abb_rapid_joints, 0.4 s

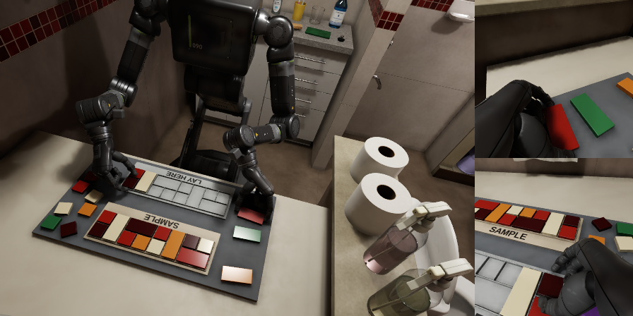R joints 30 15 -16 96 -141 76 -145, 538 -95 839, -9 58 -81, 99 0 -12, 26, tips 16 18 124, 15 74 125, 6 43 69, -10 41 61, -21 40 55. L joints 22 20 -23 107 -21 -97 112, 528 286 826, 57 -5 -82, -10 -100 0, 50, tips 16 -1 125, 15 -89 126, 6 -44 71, -10 -40 63, -21 -39 57. Torso joints 276. Base. Camera 985 270 1515, -69 -8 -72, -23 97 11
T_ROB_R: MoveAbsJ [30.1,15.2,-16.4,95.8,-141.4,75.6,-144.5], vmax, fine, tool0;
T_ROB_R: g_MoveTo 25.8;
T_ROB_R: Set_thumb [15.6,18.2,124.2];
T_ROB_R: Set_index [15.0,74.4,125.4];
T_ROB_R: Set_middle [6.4,43.5,68.9];
T_ROB_R: Set_ring [-10.3,41.2,60.6];
T_ROB_R: Set_little [-21.3,40.5,54.9];
T_ROB_L: MoveAbsJ [22.0,19.6,-23.1,106.5,-20.6,-96.7,112.1], vmax, fine, tool0;
T_ROB_L: g_MoveTo 50.1;
T_ROB_L: Set_thumb [16.2,-1.1,124.5];
T_ROB_L: Set_index [15.4,-88.6,125.7];
T_ROB_L: Set_middle [6.1,-43.8,71.1];
T_ROB_L: Set_ring [-9.9,-39.9,63.1];
T_ROB_L: Set_little [-21.3,-39.5,56.8];
Set_torso [275.8];
Set_base [0.0,0.0,0.0];

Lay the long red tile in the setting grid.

T_ROB_R: MoveAbsJ [30.3,14.6,-16.7,99.8,-147.7,78.1,-135.8], vmax, fine, tool0;
T_ROB_R: g_MoveTo 26.4;
T_ROB_R: Set_thumb [14.6,18.1,124.2];
T_ROB_R: Set_index [15.0,74.5,125.4];
T_ROB_R: Set_middle [6.4,43.4,73.7];
T_ROB_R: Set_ring [-10.3,40.2,65.6];
T_ROB_R: Set_little [-21.3,40.5,57.9];
T_ROB_L: MoveAbsJ [23.8,18.7,-23.1,107.9,-20.9,-100.1,110.4], vmax, fine, tool0;
T_ROB_L: g_MoveTo 34.7;
T_ROB_L: Set_thumb [15.2,-8.7,125.1];
T_ROB_L: Set_index [15.4,-81.7,126.0];
T_ROB_L: Set_middle [6.1,-43.9,67.1];
T_ROB_L: Set_ring [-9.9,-40.9,60.2];
T_ROB_L: Set_little [-21.0,-40.7,54.0];
Set_base [0.0,0.1,0.0];
